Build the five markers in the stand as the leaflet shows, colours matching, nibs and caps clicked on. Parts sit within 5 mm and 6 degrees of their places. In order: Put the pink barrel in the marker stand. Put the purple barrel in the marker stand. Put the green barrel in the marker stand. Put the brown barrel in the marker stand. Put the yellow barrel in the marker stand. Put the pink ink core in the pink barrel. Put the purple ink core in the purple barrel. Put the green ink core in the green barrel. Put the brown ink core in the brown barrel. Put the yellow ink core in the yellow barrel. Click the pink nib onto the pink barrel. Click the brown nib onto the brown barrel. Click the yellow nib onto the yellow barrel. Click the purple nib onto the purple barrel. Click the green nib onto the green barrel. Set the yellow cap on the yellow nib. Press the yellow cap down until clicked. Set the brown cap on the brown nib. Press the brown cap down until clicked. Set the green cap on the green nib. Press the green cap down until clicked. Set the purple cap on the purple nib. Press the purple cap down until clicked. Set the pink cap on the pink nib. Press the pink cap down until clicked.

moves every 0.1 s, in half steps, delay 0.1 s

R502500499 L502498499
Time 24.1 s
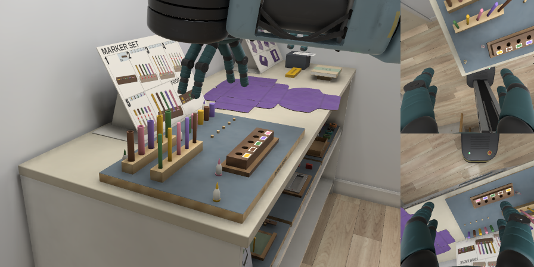C523 R575540497500600500427500431112t519434631i519566631m481566631r481434631e651487505 L512551431500600500573500569112t519566631i519434631m481434631r481566631e503507356

B502496505
B506486516
B511472532
B517459547
B522450559
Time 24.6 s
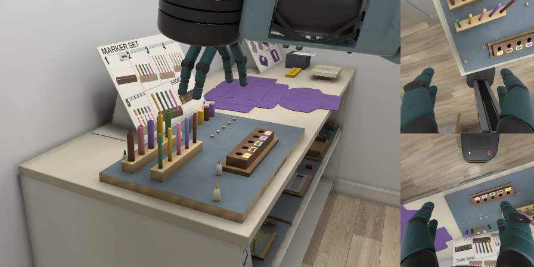C523 R569540503500600500435500424112t519434631i519566631m481566631r481434631e646487516 L513551432500600500565500576112t519566631i519434631m481434631r481566631e510507357

R505500505 B526444565
B526443567
B525446563
L500500494 B521453556
B516463544
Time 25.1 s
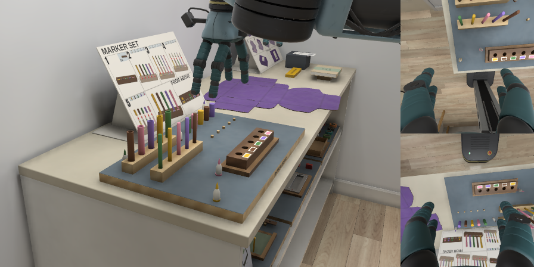C523 R556540516500600500451500413112t519434631i519566631m481566631r481434631e627487545 L516551435500600500549500587112t519566631i519434631m481434631r481566631e530507360

B510476528
B504490512
hold
hold
hold
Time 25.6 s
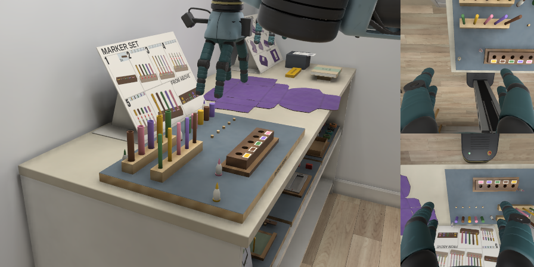C523 R553540517500600500456500410112t519434631i519566631m481566631r481434631e622487551 L517551434500600500544500590112t519566631i519434631m481434631r481566631e534507360

hold
hold
hold
hold
R503498497
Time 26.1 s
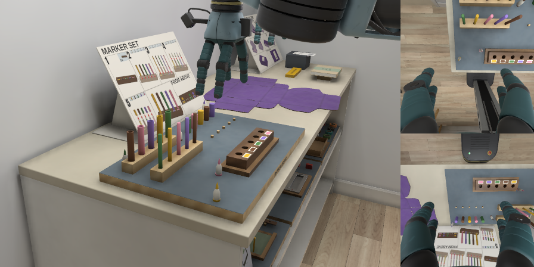C523 R553540518500600500456500410112t519434631i519566631m481566631r481434631e622487551 L517551434500600500544500590112t519566631i519434631m481434631r481566631e534507361

hold
hold
hold
hold
R500502492496500501500
R498506476486502504500
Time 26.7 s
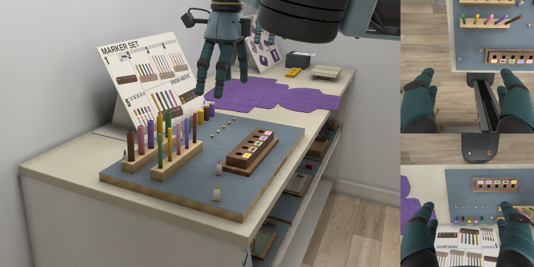C523 R553540518500600500456500410112t519434631i519566631m481566631r481434631e622487551 L517551434500600500544500590112t519566631i519434631m481434631r481566631e534507361

R492514453470504506500
R483518426453508508500e496526509
R474518399432516510500e497534511
R464506377412524513500e500544515
R450488364396536513500e501558518
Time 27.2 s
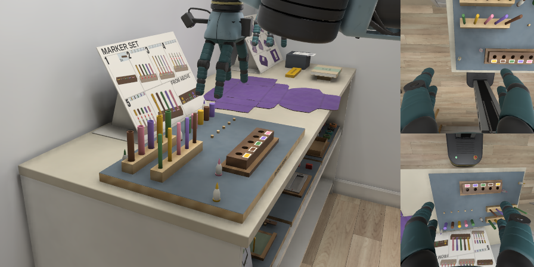C523 R549543506495597475452476415112t519434631i519566631m481566631r481434631e621492553 L517551434500600500544500590112t519566631i519434631m481434631r481566631e534507361

R434464368382552514500e506566521
R415438388370570509500e510574522
R394420428362588503500e516580523
R372414486360606495500e525584523
R366410548364618492500e535580522
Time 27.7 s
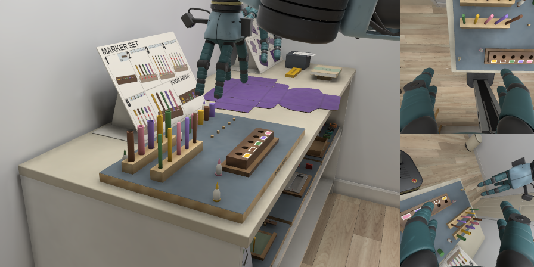C523 R534533482467553421434428479112t519434631i519566631m481566631r481434631e622504556 L517551434500600500544500590112t519566631i519434631m481434631r481566631e534507360

R385396598379620503500e550570524
R424384636406620512500
R464402662436622509500e579530527
R501448678464618489500e582532522 Le499502502
R528514685482608461500e576534515
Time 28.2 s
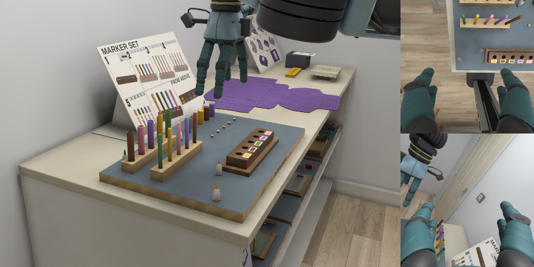C523 R515512502413500451460443572112t519434631i519566631m481566631r481434631e634512561 L517551434500600500544500590112t519566631i519434631m481434631r481566631e534507360

R544584691490594432500e567542509
R558638689489576410500e557544506
R576664670482556401500e550546501
R595666634477536398500e543542499
R611652593475516403500e534534497
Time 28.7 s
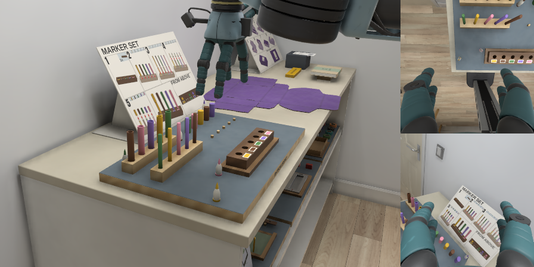C523 R523530539408540502486463592112t519434631i519566631m481566631r481434631e647520562 L517551435500600500544500590112t519566631i519434631m481434631r481566631e534507361

R616626554471500414500e530528496
R612596526471490427500e528524497
R599568507472486441500e520518497
R582546497478484454500e516514498
R561528494484486469500e508510498
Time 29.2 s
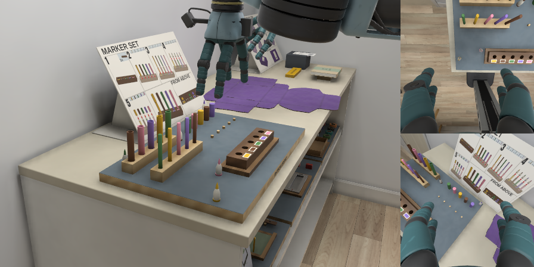C523 R545553548441580489472493596112t519434631i519566631m481566631r481434631e653524561 L517551435500600500544500590112t519566631i519434631m481434631r481566631e534507361

R538516494489490480500
hold
hold
hold
hold
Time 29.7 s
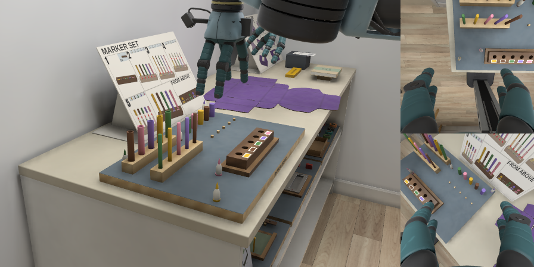C523 R550556547449584482468500595112t519434631i519566631m481566631r481434631e653525561 L517551435500600500544500590112t519566631i519434631m481434631r481566631e534507361

hold
hold
hold
R503496497
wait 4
Rt500512500i500488500m500488500r500512500 L497500505502504501500t500488500i500512500m500512500r500488500
L490500511505508505500
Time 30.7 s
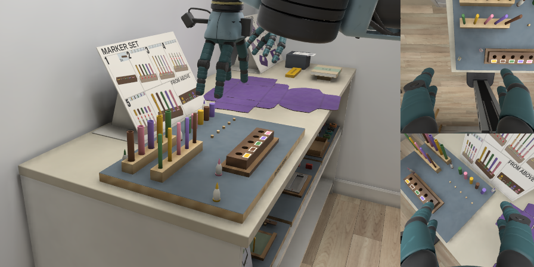C523 R550555547449584482468500595105t519440632i519561632m481561632r481439632e654525561 L516551435500600500545500589105t519560632i519439632m481439632r481561632e534507361

Rt500511500i500489500m500489500r500511500 L484502519508514508500t500489500i500511500m500511500r500489500
Rt500511499i500490499m500490499r500510499 L479504524511518510500t500489499i500510499m500510499r500490499
Rt500511500i500489500m500489500r500511500 L475504529511520512500t500489500i500511500m500511500r500489500
Rt500511500i500489500m500489500r500511500 L471504532514522513500t500489500i500511500m500511500r500489500
Rt500512500i500488500m500488500r500512500 L468504535514524513500t500488500i500512500m500512500r500488500
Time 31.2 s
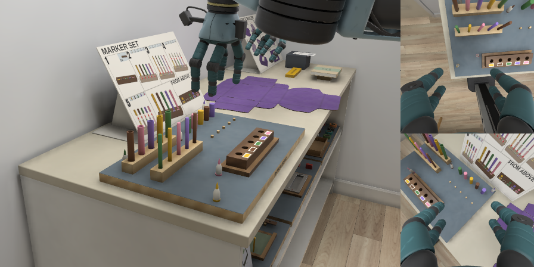C523 R550555547449584482468500595072t519457631i519545631m481545631r481455631e654525561 L512552440494600508555497583072t519543631i519455631m481455631r481545631e533507362

Rt500512500i500489500m500489500r500511500 L468506537516526514500t500488500i500511500m500511500r500489500
Rt500512500i500489500m500489500r500511500 L466506538516528514500t500488500i500511500m500511500r500489500
Rt500512500i500489500m500489500r500512500 L465506540517528516500t500488500i500512500m500512500r500488500
Rt500511500i500488500m500488500r500512500 L465506538517528516500t500488500i500512500m500512500r500488500
Rt500505500i500488500m500488500r500512500 L465506540517528516500t500495500i500512500m500512500r500488500
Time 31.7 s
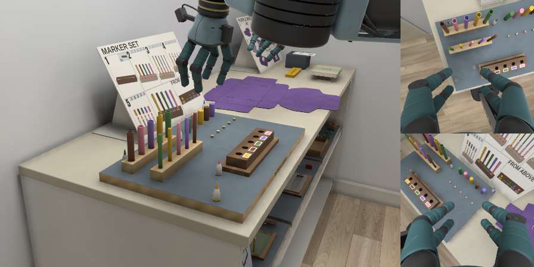C523 R550555547449584482468500595041t519474631i519531631m481531631r481470631e654525561 L505553448488598518569495573040t519526631i519470631m481470631r481530631e532509364

Rt500504500i500494500m500494500r500506500 L465506538519528516500t500495500i500506500m500506500r500494500
Ri500498499m500498499r500502499 L466506538519528516500i500506500m500506500r500494500
Rt500506499i500494498m500494498r500506498 L466506538519528516500t500494499i500507498m500507498r500493498
Rt500501500i500498500m500498500r500502500 L466506536517528516500t500499500i500502500m500502500r500498500
Rt500503499i500493499m500493499r500507499 L466506536516526514500i500501500m500501500r500499500
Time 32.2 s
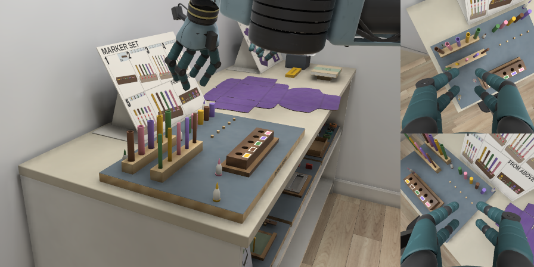C523 R550555547449584482468500595026t519480631i519522630m481522630r481479630e654525561 L499554456484594531581495558023t519520631i519480631m481480631r481520631e532511366

Rt500498501i500500501m500500501r500499501 L468506535516526514500
Rt500499500 L471506532516524512500
L473504530514522513500
L476504525513520511500
Ri500501500m500501500 L477504523511518512500
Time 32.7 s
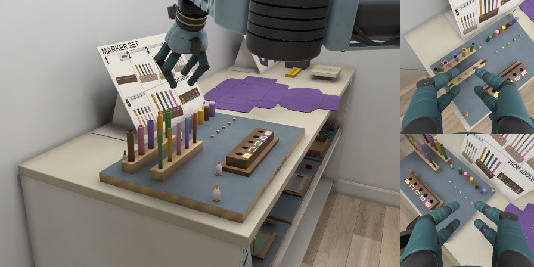C523 R550555547449584482468500595027t519478631i519521631m481521631r481478631e654525561 L492555463482588543590497543026t519521631i519479631m481479631r481521631e531514368

L480504520511516510500
L482504519511516510500
L486502516508514508500
L487502514508512506500
L487502514505508505500
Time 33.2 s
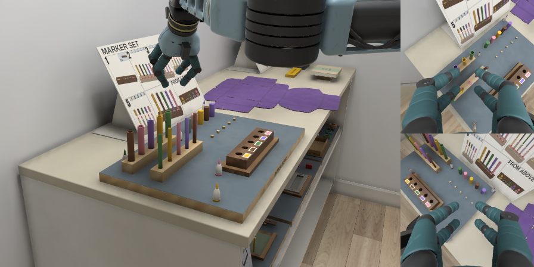C523 R550555547449584482468500595027t519478631i519522631m481522631r481478631e654525561 L489556467483585550594499534026t519521631i519479631m481479631r481521631e531516370

L485504514
L488508511
L493510506
hold
L502504499
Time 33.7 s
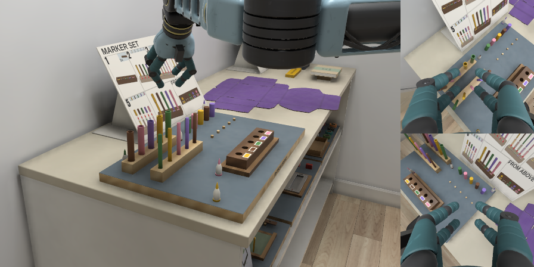C523 R550555547449584482468500595027t519478631i519522631m481522631r481478631e654525561 L487558469483584551595500532026t519521631i519479631m481479631r481521631e530517372

hold
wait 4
L503498497
hold
hold
hold
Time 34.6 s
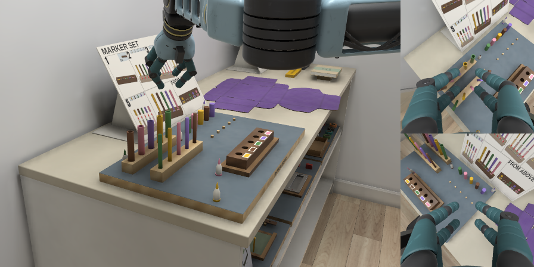C523 R550555547449584482468500595027t519478631i519522631m481522631r481478631e654525561 L487558469482584551595500532026t519521631i519479631m481479631r481521631e530517372

L486512495
L469528494
L448550493
L434566493
L429574490
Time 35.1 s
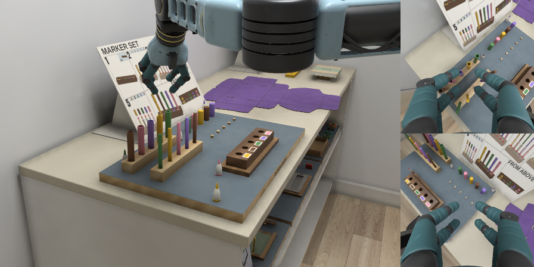C523 R550555547449584482468500595027t519478631i519522631m481522631r481478631e654525561 L479565469483584551595499532026t519521631i519479631m481479631r481521631e530519374

L431576491501500502500
L446572491
L461562494
L478546495
L489530497
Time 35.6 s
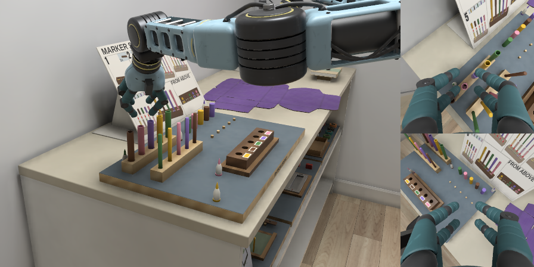C523 R550555547449584482468500595027t519478631i519522631m481522631r481478631e654525561 L470577468483584551595500532026t519521631i519479631m481479631r481521631e530525381

L497516497
hold
L501502498
hold
hold
L502512499
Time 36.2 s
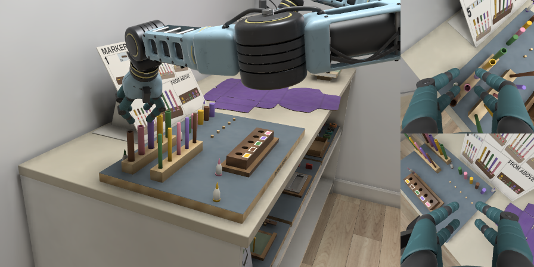C523 R550555547449584482468500595027t519478631i519522631m481522631r481478631e654525561 L470579468482584551595500532026t519521631i519479631m481479631r481521631e530526381

L502524501
L502532501
L502532501
L502524499
hold
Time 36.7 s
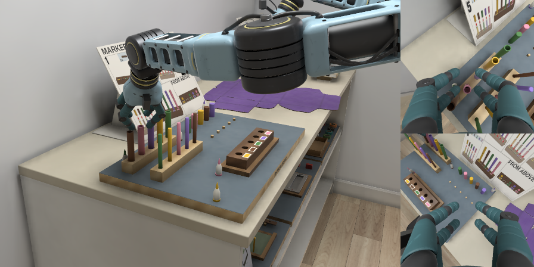C523 R550555547449584482468500595027t519478631i519522631m481522631r481478631e654525561 L470584468483584551595500532026t519521631i519479631m481479631r481521631e530528383

hold
hold
hold
Lt500495500i500505500m500505500r500495500
hold
Lt500495500i500505500m500505500r500495500
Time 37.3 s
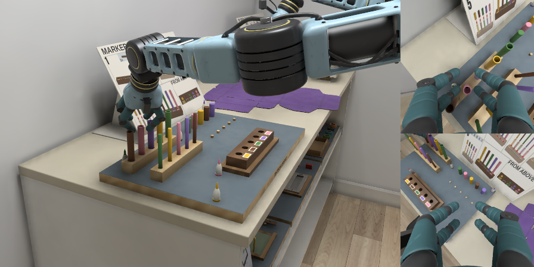C523 R550555547449584482468500595027t519478631i519522631m481522631r481478631e654525561 L470585468482584551595500532018t519517631i519483631m481483631r481517631e530528383

Lt500495500i500505500m500505500r500495500
Lt500495500i500505500m500505500r500495500
Lt500495500i500505500m500505500r500495500
Lt500495500i500505500m500500499r500500499
Lt500495500i500505500m500500499r500500499
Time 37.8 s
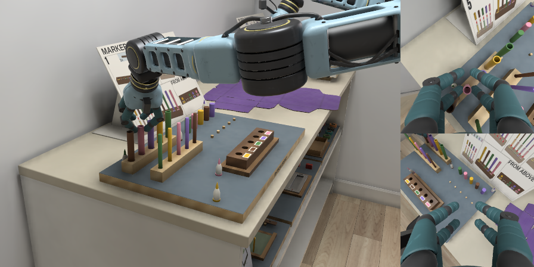C523 R550555547449584482468500595027t519478631i519522631m481522631r481478631e654525561 L470585468482584551595500532006t519511631i519489631m481486632r481515632e530528383

Lt500495500i500505500
Lt500495500i500505500
Lt500498499i500503499m500503499r500497499
Lt500495497i500508496m500510497r500490497
L501494498
L501472498t500498499i500503498m500505499r500495499
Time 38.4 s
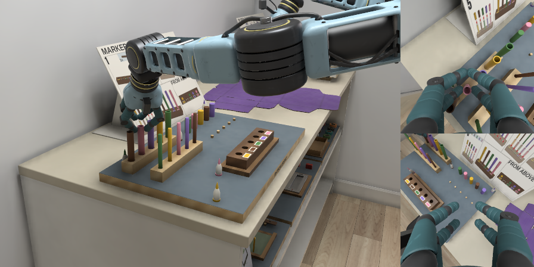C523 R550555547449584482468500595027t519478631i519522631m481522631r481478631e654525561 L470585468482584551595500532000t519506631i519493631m481486631r481514631e530528383

L502446499e495472497
L506410500
L513386503
L532372510
L553372519
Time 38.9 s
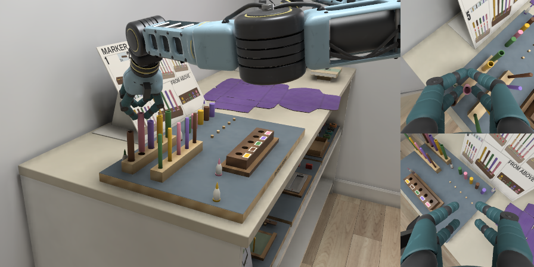C523 R550555547449584482468500595027t519478631i519522631m481522631r481478631e654525561 L470572468482584551595500532000t519506631i519493631m481486631r481514631e529521380

L580388531
L602410542
L622440549
L632462554
L639484557
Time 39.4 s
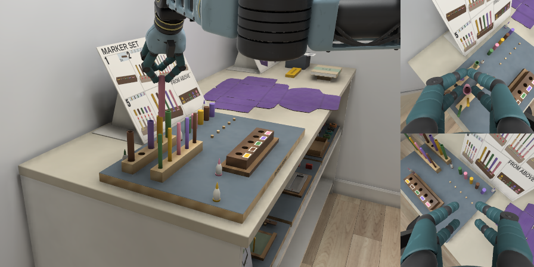C523 R550555547449584482468500595027t519478631i519522631m481522631r481478631e654525561 L487554475482584551595501533000t519506631i519493631m481486631r481514631e529514377

L641498558
L641512558
L641520556
L639528557e495500545
L638536555
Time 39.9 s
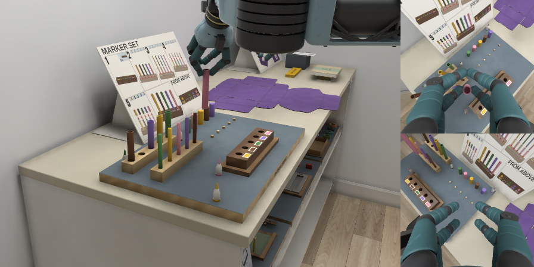C523 R550555547449584482468500595027t519478631i519522631m481522631r481478631e654525561 L513554486482584551595501533000t519506631i519493631m481486631r481514631e528514382

L634542554
L632548552
L624552548
L613556543
L590554534
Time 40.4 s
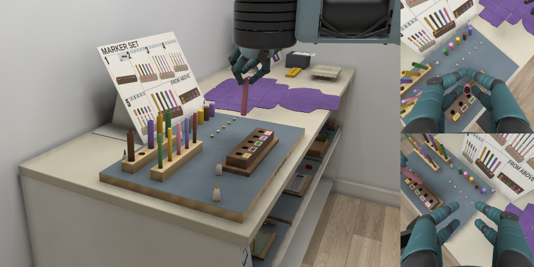C523 R550555547449584482468500595027t519478631i519522631m481522631r481478631e653525561 L538563496482584551595501532000t519506631i519493631m481486631r481514631e529516395

L566552524
L540542512
L521532503
L508520500
hold
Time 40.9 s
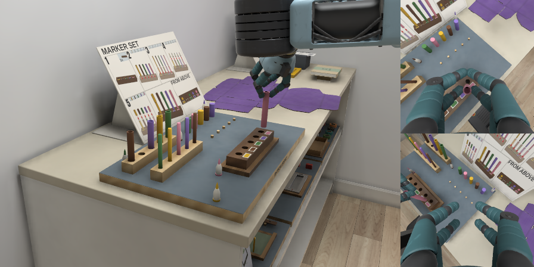C523 R550555547449584482468500595027t519478631i519522631m481522631r481478631e653525561 L549572500482584551595500532000t519506631i519493631m481486631r481514631e530521401

L501506498
hold
hold
hold
hold
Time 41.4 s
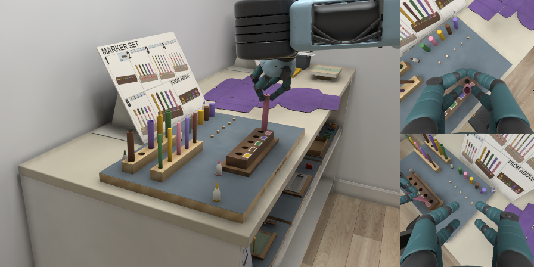C523 R550555547449584482468500595027t519478631i519522631m481522631r481478631e654525561 L549573500482584551595500532000t519506631i519493631m481486631r481514631e530521401

hold
hold
L501498496
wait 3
L496502507
L492506517
L492510519
L494512516
L498512509
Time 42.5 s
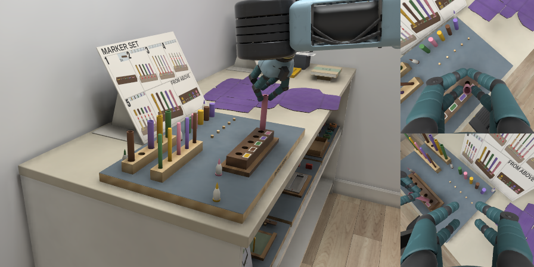C523 R550555547449584482468500595027t519478631i519522631m481522631r481478631e653525561 L548574503483584551595500532000t519506631i519493631m481486631r481514631e530522403

L499512502
L499512498
L499512498
hold
L501504498
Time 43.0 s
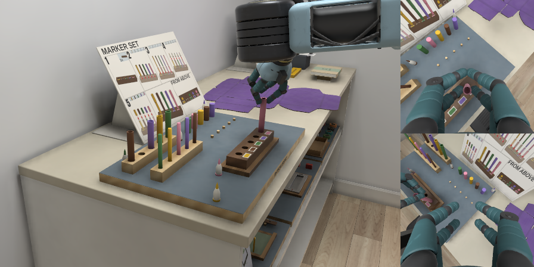C523 R550555547449584482468500595027t519478631i519522631m481522631r481478631e653525561 L547577503483584551595500532000t519506631i519493631m481486631r481514631e531523404

hold
hold
hold
L501510498
L501522498
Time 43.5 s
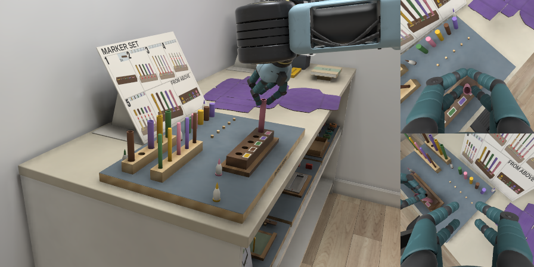C523 R550555547449584482468500595027t519478631i519522631m481522631r481478631e654525561 L547578504482584551595500532000t519506631i519493631m481486631r481514631e531523403

L501530498
L501532498
L501526498
L501518498
L501510496
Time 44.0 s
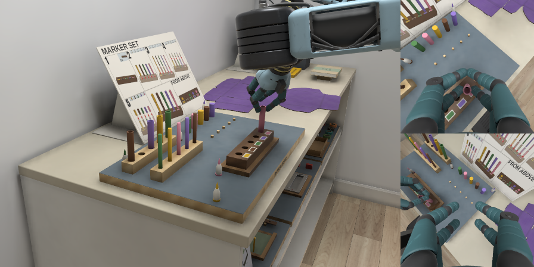C523 R550555547449584482468500595027t519478631i519522631m481522631r481478631e653525561 L547583504483584551595500532000t519506631i519493631m481486631r481514631e531526404

hold
hold
L501500498
hold
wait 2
Lt500499499r500496498
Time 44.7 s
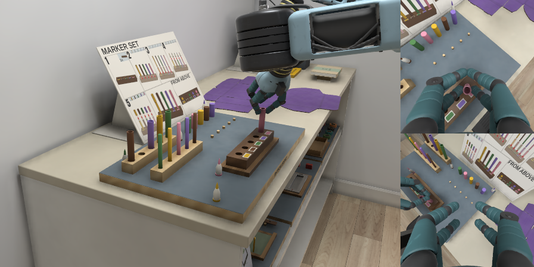C523 R550555547449584482468500595027t519478631i519522631m481522631r481478631e653525561 L547584504482584551595500532000t519507631i519493630m481486631r481514631e531526404

Lt500503500i500499500m500502499r500498499
Lt500510500i500492500m500497499r500503499
Lt500514501i500487501m500493500r500506500
Li500488500m500493500r500507500
Li500492500
Li500496500m500498500r500502500
hold
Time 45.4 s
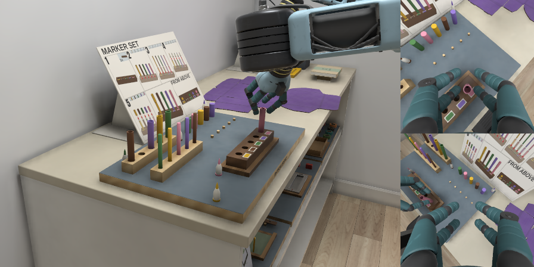C523 R550555547449584482468500595027t519478631i519522631m481522631r481478631e653525561 L547584504482584551595500532025t519521632i519480631m481479631r481521631e531526404

L499496498
L495478495
L485460491
L458450480500498500500
L425452468500494500500
L396462457500492500500
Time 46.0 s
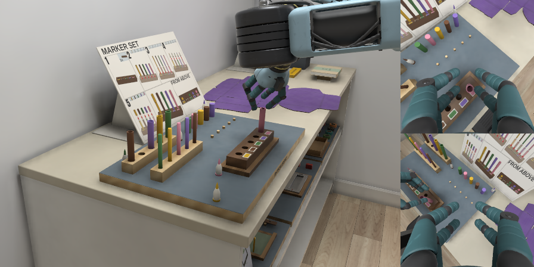C523 R550555547449584482468500595027t519478631i519522631m481522631r481478631e654525561 L544578502482584551595500533025t519521632i519479631m481479631r481521631e530523400

L380472451500490500500
L370480447500490500500
L368484448500490500500
L368488446500490500500
L368490446500490500500
